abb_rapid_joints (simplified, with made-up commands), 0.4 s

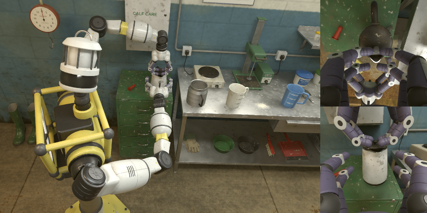R joints 59 -14 -70 68 -143 16 -77, 734 550 982, 36 93 -8, 93 -37 0, 159, tips 29 -96 235, 29 89 235, -29 90 235, -29 -90 235. L joints -42 136 33 83 -58 78 2, 756 597 1033, 2 6 -100, 96 -29 0, 17, tips 29 29 210, 29 -13 210, -29 -23 209, -29 23 209. Torso joints 567. Camera 19 -1032 2189, 33 69 -65, 92 -38 6
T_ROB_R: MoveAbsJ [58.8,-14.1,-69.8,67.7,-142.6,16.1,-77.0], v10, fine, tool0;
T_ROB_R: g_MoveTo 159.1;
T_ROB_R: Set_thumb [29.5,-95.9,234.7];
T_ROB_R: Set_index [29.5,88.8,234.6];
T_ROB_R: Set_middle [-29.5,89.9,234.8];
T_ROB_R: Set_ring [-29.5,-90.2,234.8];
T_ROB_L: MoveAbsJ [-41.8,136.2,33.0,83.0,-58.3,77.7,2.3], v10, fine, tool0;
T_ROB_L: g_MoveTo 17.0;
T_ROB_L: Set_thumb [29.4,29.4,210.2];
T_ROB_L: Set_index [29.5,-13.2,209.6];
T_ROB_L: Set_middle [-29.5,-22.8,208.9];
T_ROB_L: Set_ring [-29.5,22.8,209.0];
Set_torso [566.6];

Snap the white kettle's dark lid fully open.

T_ROB_R: MoveAbsJ [58.1,-18.5,-69.2,60.5,-144.3,12.5,-77.8], v100, fine, tool0;
T_ROB_R: g_MoveTo 138.2;
T_ROB_R: Set_thumb [29.5,-81.8,234.7];
T_ROB_R: Set_index [29.5,80.7,234.5];
T_ROB_R: Set_middle [-29.5,81.0,234.7];
T_ROB_R: Set_ring [-29.5,-81.2,234.7];
T_ROB_L: MoveAbsJ [-42.0,136.2,32.9,83.2,-58.5,77.3,2.3], v10, fine, tool0;
T_ROB_L: g_MoveTo 11.2;
T_ROB_L: Set_thumb [29.4,26.5,208.6];
T_ROB_L: Set_index [29.5,-18.6,208.7];
T_ROB_L: Set_middle [-29.5,-23.5,209.1];
T_ROB_L: Set_ring [-29.5,23.6,209.2];
